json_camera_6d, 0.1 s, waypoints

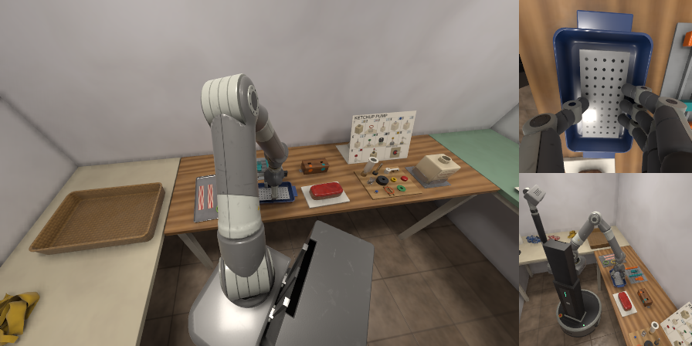R 71 95 943, 0 66 75, -7 -75 66, 53, tips 0 -41 176, 30 35 178, 0 35 178, -30 35 178. Base. Head -62 48. Camera 802, 0 -67 -74
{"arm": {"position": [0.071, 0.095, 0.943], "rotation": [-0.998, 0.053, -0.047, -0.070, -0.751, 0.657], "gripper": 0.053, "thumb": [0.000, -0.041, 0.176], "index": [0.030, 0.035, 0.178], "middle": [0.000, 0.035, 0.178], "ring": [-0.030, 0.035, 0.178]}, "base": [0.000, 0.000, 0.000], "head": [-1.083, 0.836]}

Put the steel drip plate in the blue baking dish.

{"arm": {"position": [0.071, 0.089, 0.937], "rotation": [-0.998, 0.048, -0.039, -0.062, -0.752, 0.656], "gripper": 0.060, "thumb": [0.000, -0.043, 0.176], "index": [0.030, 0.041, 0.178], "middle": [0.000, 0.041, 0.178], "ring": [-0.030, 0.042, 0.178]}, "base": [0.000, 0.000, 0.000], "head": [-1.075, 0.838]}
